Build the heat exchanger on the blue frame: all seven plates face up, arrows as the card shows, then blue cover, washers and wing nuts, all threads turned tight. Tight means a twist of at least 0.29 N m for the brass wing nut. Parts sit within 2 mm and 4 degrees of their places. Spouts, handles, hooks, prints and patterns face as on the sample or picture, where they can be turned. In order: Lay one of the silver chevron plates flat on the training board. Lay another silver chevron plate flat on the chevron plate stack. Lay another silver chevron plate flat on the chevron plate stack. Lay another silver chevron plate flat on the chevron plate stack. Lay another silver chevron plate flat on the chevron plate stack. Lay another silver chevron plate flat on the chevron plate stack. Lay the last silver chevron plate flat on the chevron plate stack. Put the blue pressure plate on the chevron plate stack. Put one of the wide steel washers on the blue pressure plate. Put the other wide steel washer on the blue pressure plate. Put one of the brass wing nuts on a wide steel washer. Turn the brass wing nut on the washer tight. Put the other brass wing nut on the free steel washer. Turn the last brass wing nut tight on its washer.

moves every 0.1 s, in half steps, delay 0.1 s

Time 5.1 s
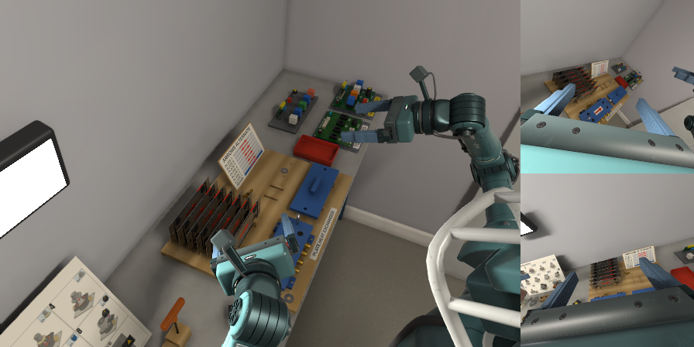C545 R555625415415538537542507591110e649659417 L504640357497537593594469516110e479676265

hold
R500496500 L500494500
R500482500e500482500 L500482500e500482500
R500466500e502464499 L500466500e500466500
R500452500e496456501 L502454499e498454501
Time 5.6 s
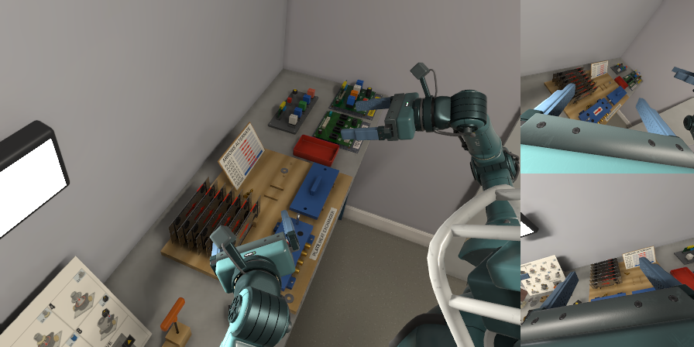C545 R555622415415538537542507591110e648657417 L504637357497537593594468516110e479674266

R500452500e490458503 L502452499e498454504
R500456500e494460502 L498456501e500458503
R500460500e500460500 L498460501e500460500
R500462500e502460499 L500462500e502462499
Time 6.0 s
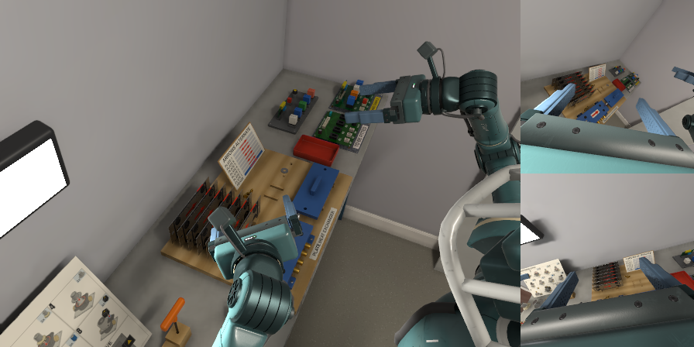C545 R555612416415538537542507590110e647648417 L504627357497537593594469516110e479665266

R500462500e506460498 L500464500e500462497
R499470498e510462497 L500472500e502468493
R500486500e509476495 L500486500
Re503494497
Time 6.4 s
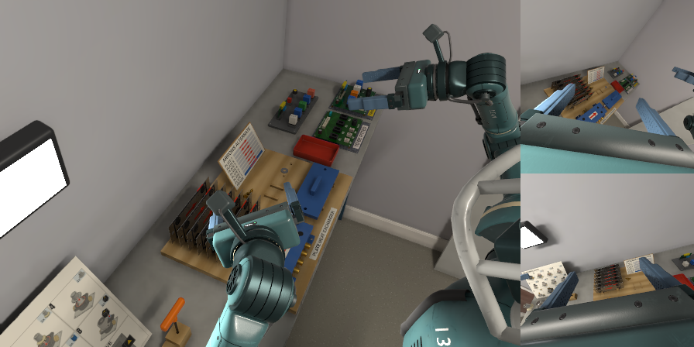C545 R555604415415538537542507591110e648639417 L504619357496537593594468516110e479656265

hold
hold
hold
hold
B501498500
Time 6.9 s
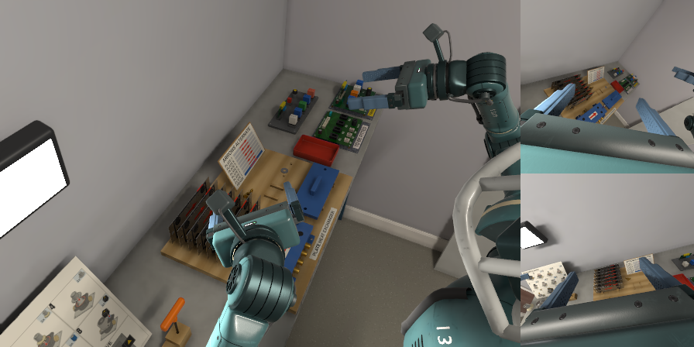C545 R555605415415538537542507590110e649639417 L504620357497537593594469516110e479656265

B504493500
B508487501
B512482501
B515478501
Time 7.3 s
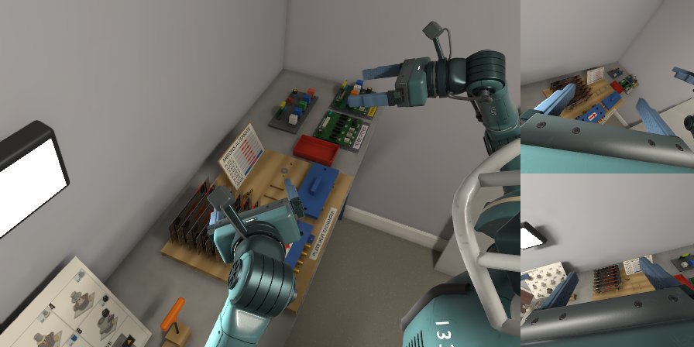C545 R555604418415538537542507591110e649639420 L505619359496537593594468516110e480656268

B517473501
B519470501
B520467501
B522465501
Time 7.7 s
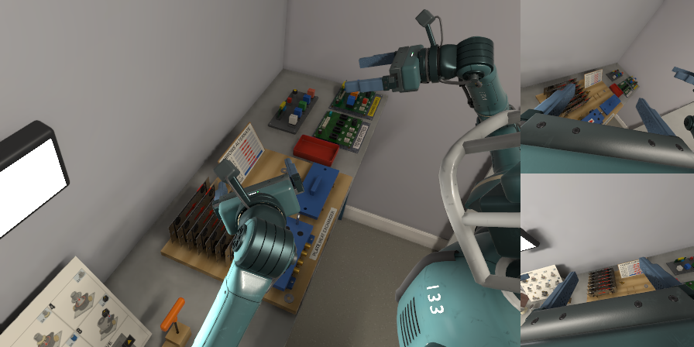C545 R556605432415538536542507591110e650639433 L506620373496537593593469516110e481656281

B523464502
B523464502
B522464502
B522466501
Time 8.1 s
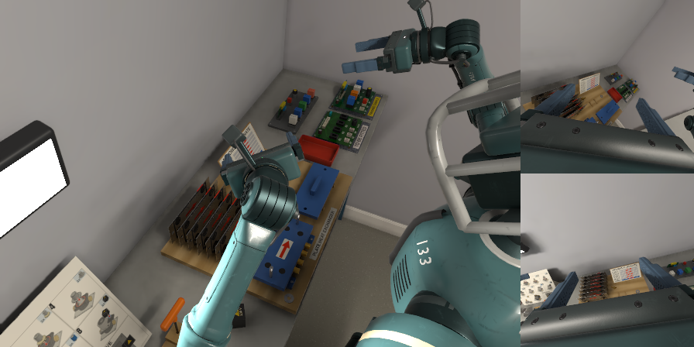C545 R557605450415538536541507591110e651639452 L507620391496537593593469517110e483656299

B521468501
B519470501
B516473501
B514478501
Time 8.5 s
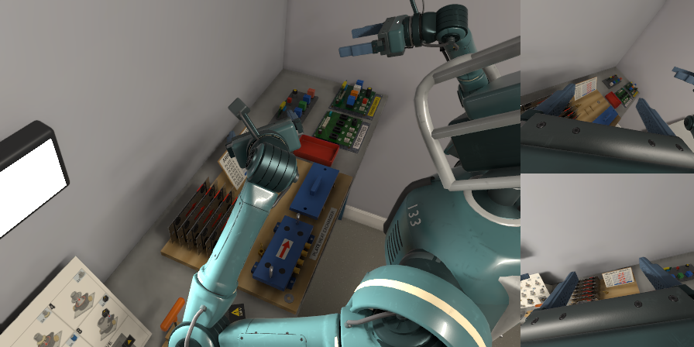C545 R558605465414538536541507591110e652639469 L508620406495537593593469517110e485656315

B511483501
B508488501
B504493500
hold
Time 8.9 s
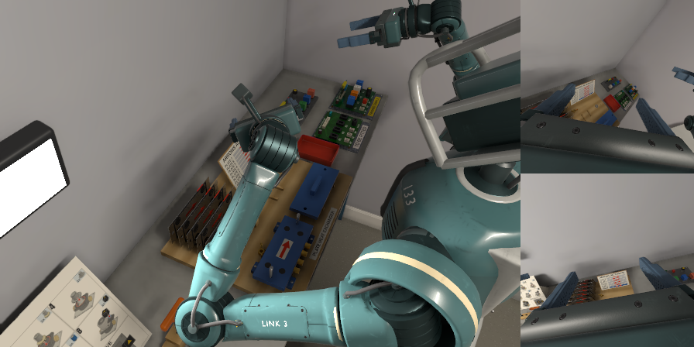C545 R559605476414538535541507591110e653639478 L509620417495537593593469518110e486656324

hold
hold
hold
hold
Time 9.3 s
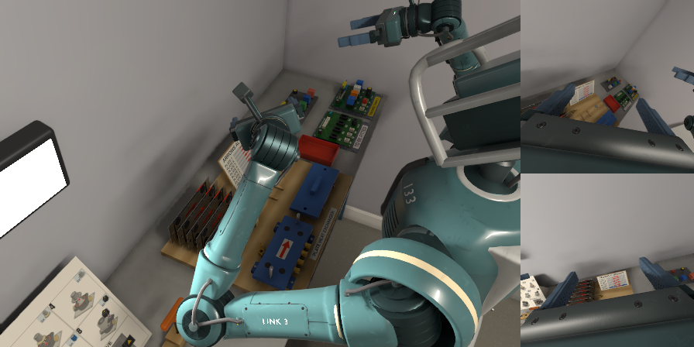C545 R559604476414538535541507591110e653639479 L509620417495537593593469517110e486656325

hold
hold
R482520484509488498481 L489532486498508504460
R465540469516478497500 L478566469496516508460
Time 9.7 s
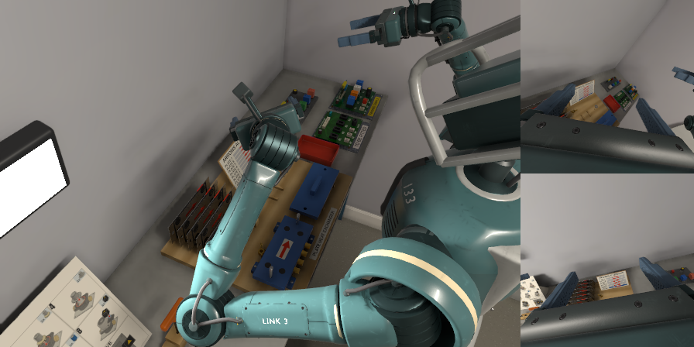C545 R559605476414538535541507591110e653639479 L509620417495537593593469517110e486656325

R453550458522472498500 L469588458496520511460
R451552455524468498500 L466594455496522511460
R452554457523468497500 L469598456494522512460
R455554457522468498500 L468596457494522512460
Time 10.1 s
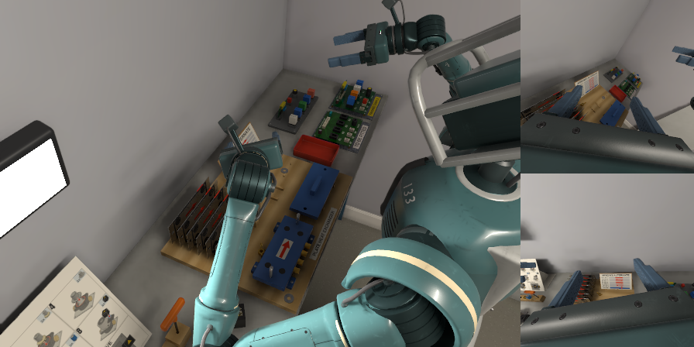C545 R550615468409535523522492597091e652645478 L504637409505540592597476505081e490666305

R452556454523468497500 L466598455494522512460
R452556454523468497500 L465600454494522512460
R453554455523468497500 L465600454493524513460
R455556457523468497500 L466598455493524513464e531514459
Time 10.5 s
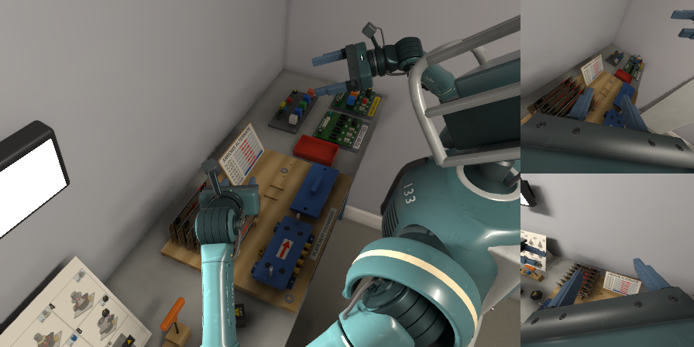C545 R540626459406534507498475597091e647653478 L497658399517544588598484489045e499671287

R455558457523470497500 L468598454493522513500
R455558457522470498500 L468598454494522512500
R455556457522468498500 L466598455494524512500
R455556457523468497500 L469598458494522512500
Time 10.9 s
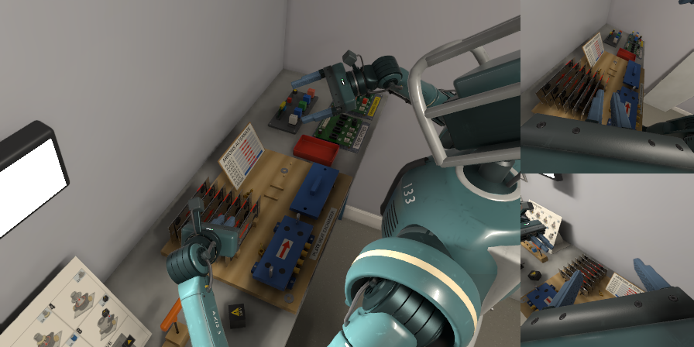C545 R530639449407536491476459588091e640660477 L489679389527550582596492473010e505674279

R455556457523468497500 L479594474494520512500
R456556456524468498500 L489588493496516511500
R458558457524468498500 L504572520498510507500
R459558459523468497500 L513556536497506503500
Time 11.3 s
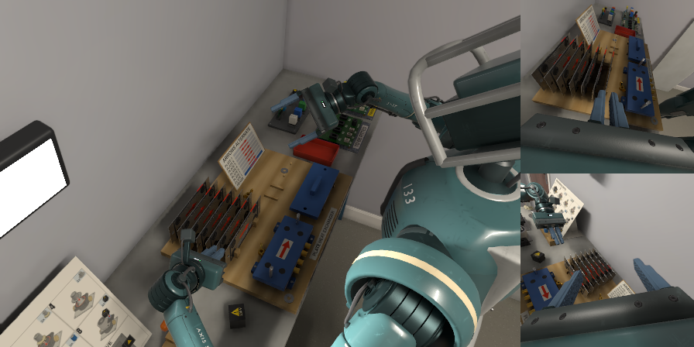C545 R520651440412541476456445571091e631665475 L485700383535555576591499459009e507677280

R459558459523468497500 L513532528498502501500
R459556459523470497500
R458558457523470497500
R458558457523468497500
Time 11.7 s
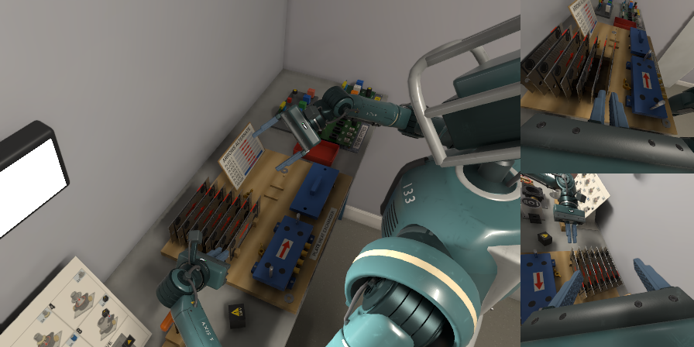C545 R511664431420548464440436548091e620668473 L487707389536556575590499457009e508681285

R459558459523468497500
R460556460523468497500
R463554463522472498500
R466546468520476499500
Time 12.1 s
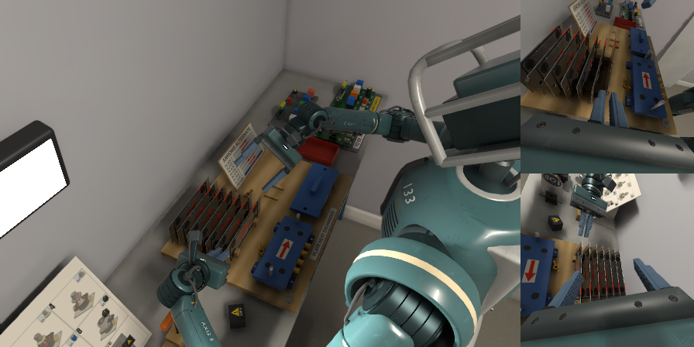C545 R501676422431557455430432521091e607669470 L487707389536556575590500457009e508681285

R479528481512484498500
hold
R500500500500500500500
hold
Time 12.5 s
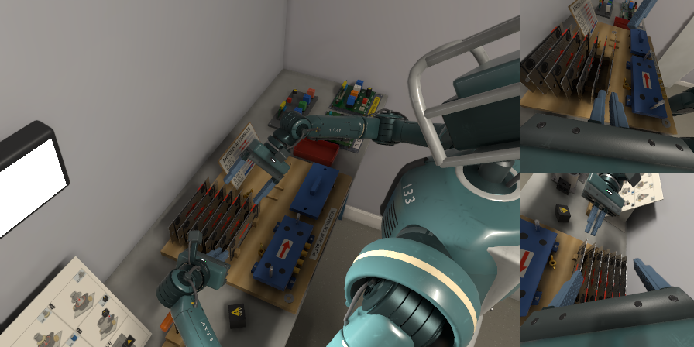C545 R497683417437562453428431506091e600669467 L487707388536556575590500457009e508681285

L500502503
L505506509
L511514517498502501500
L517524530
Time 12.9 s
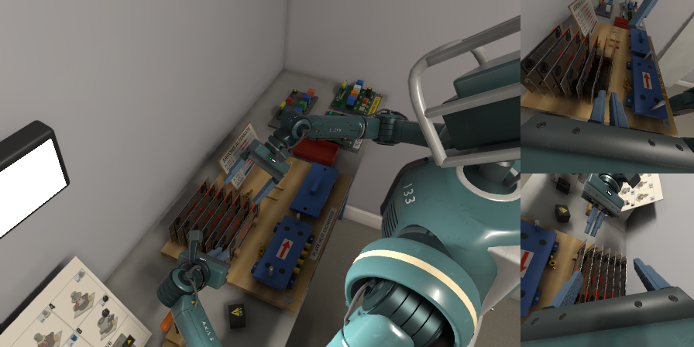C545 R497683417437562453428431506091e600669467 L487708389536556575590500457009e508681285

L518532542
L520532543
L516526536
L509514521
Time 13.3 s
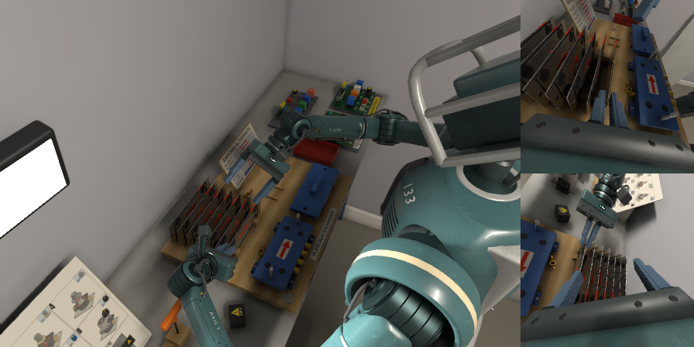C545 R497683417437562453428431506091e600669467 L491714397536557574590500456009e509685292

L503506507
hold
L500500500
L500500500500500500491
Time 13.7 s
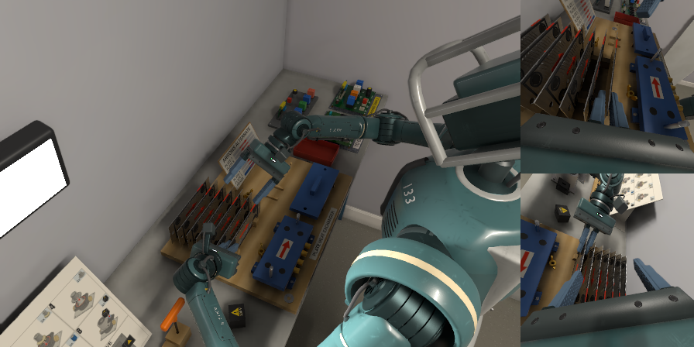C545 R497682417437562453428431506091e600669467 L492716400536557574590500456009e509686294

hold
hold
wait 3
L500498500
L500486500
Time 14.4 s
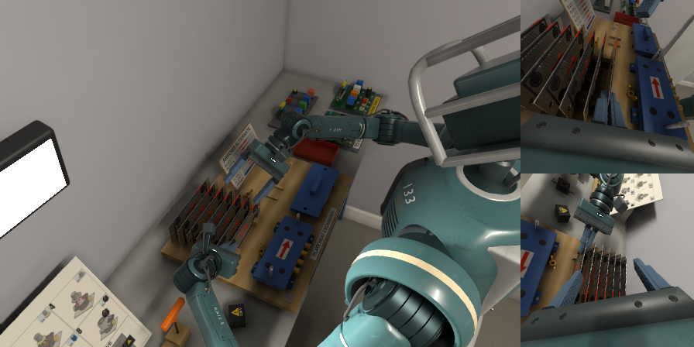C545 R497683417437562453428431506091e600669467 L492716400536557574590500456003e509686294

L500468500
L500442500
L500422500502498496500e486484499
L497420500500496490500
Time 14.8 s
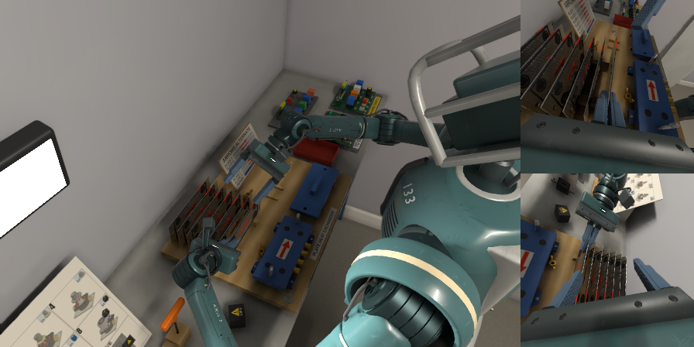C545 R497683417437562453428431506091e600669467 L492710400536557574590500456003e507684293

L497432500497494484500
L496454498495490478500
L495472497494486471500
L492484496492484465500
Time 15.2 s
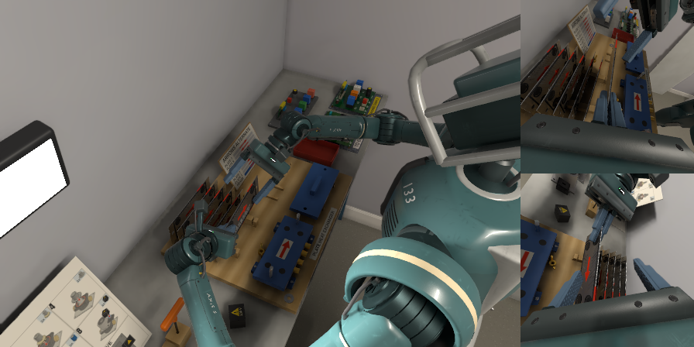C545 R497683417437562453428431506091e600669467 L491696400538556574592489461003e504681294

L492486496492484465500
L492486496491484466500
L492488496491484466500
L492488496492484465500
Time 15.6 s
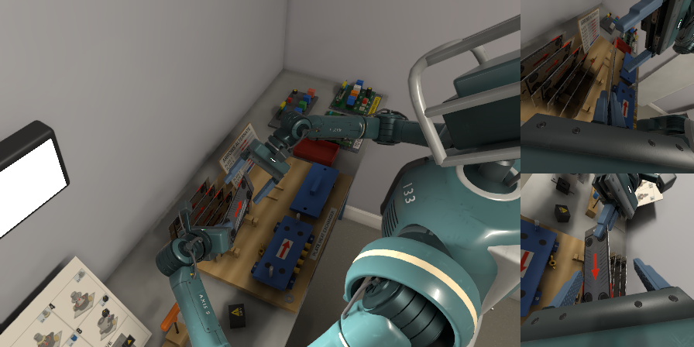C545 R497683417437562453428431506091e600669467 L490692399543551575589463474003e503680294

L492488496492482465500
L490488498492482465500
L490488498492484468500
L492490496494488474500
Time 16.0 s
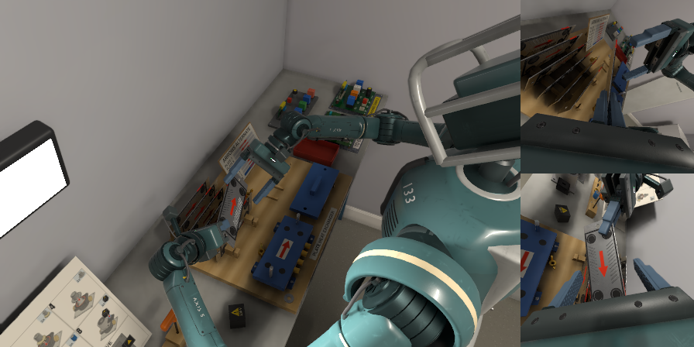C545 R497683417437562453428431506091e600669467 L488690398545545577579440489003e503680294

L495490497496492480500
L499494498498496488500
hold
L500500500
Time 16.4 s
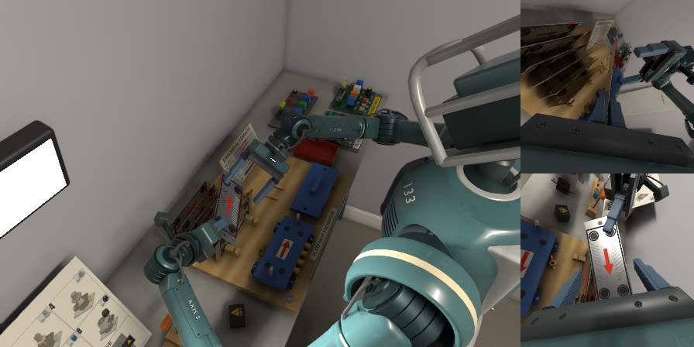C545 R497683417437562453428431506091e600669467 L487688398546541579569428497003e503679293

hold
R499504498
R484516487501500502500
R471530477500502503500
R469532474500502503500
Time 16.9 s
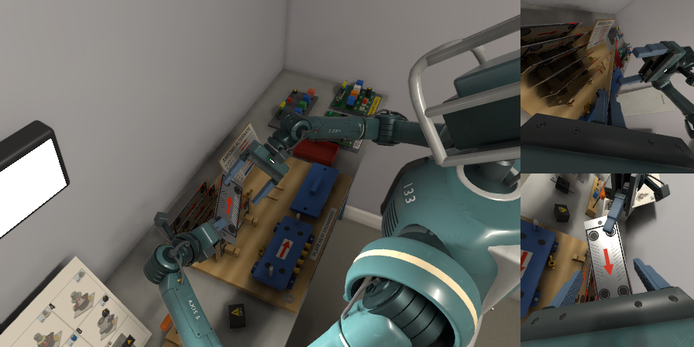C545 R495684416437562453428431506091e599670466 L487688398546541578569428497003e503679293

R474524480
R486512489
hold
R500500500
